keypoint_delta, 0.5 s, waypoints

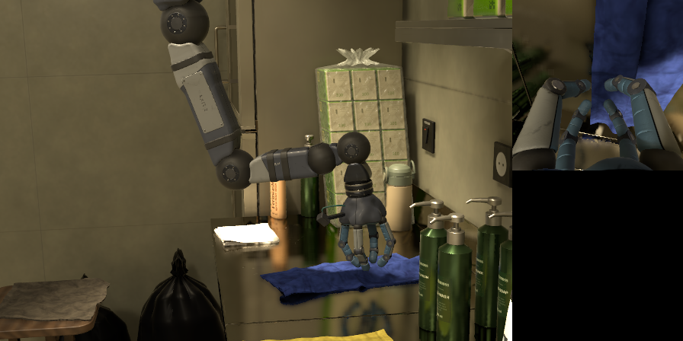R 235 512 1522, 13 99 -3, 43 -3 90, 35, tips 0 -26 147, 26 0 146, 0 26 147, -26 0 147. Base. Camera 1369, 0 20 98, 100 3 0

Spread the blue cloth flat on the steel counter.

R523538504465501509473505505t500500500i500500500m500500500r500500500 B500500500
